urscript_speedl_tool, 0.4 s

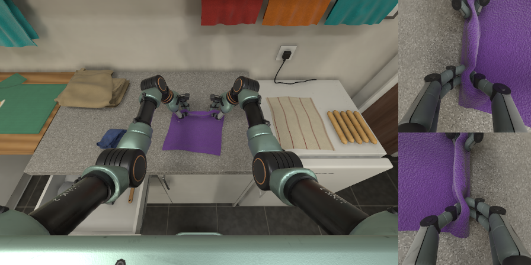R 69 645 546, -42 87 26, 0 -28 96, 4, tips 0 -11 146, 12 8 147, -12 11 147. L -64 644 552, 42 87 26, 0 29 -96, 5, tips 0 14 146, 12 -6 147, -12 -10 147. Base. Head 0 56. Camera 829, 0 83 55, 100 0 0

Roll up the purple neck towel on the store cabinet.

speedl(in_tool([-0.002, 0.004, 0.005, 0.05, -0.03, 0.03]), a=5) # right
rq_move(255) # right
set_thumb([0.000, 0.000, 0.000]) # right
set_index([0.000, 0.000, 0.000]) # right
set_middle([0.000, 0.000, 0.000]) # right
speedl(in_tool([-0.003, -0.005, 0.005, -0.04, -0.01, -0.03]), a=5) # left
rq_move(255) # left
set_thumb([0.000, 0.000, 0.000]) # left
set_index([0.000, 0.000, 0.000]) # left
set_middle([0.000, 0.000, 0.000]) # left
set_base([0.000, 0.000, 0.000])
set_head([0.00, 0.00])
